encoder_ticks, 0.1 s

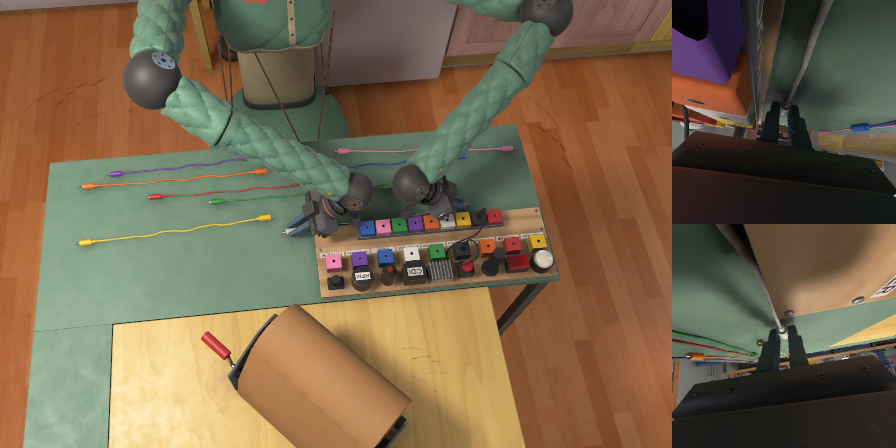R joints 110 5 -124 89 97 -102 -19, 778 4 20, 5 -71 -70, 100 7 0, 13. L joints 111 48 -126 106 74 -105 -32, 752 430 20, -4 71 -71, -100 -6 0, 13. Torso joints 538. Base. Camera 1468 -5 1451, -43 7 -90, 11 99 2
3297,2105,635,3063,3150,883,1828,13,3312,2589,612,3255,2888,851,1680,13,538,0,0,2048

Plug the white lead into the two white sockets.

3307,2110,650,3067,3157,881,1843,0,3323,2598,624,3262,2899,844,1688,0,539,0,0,2048
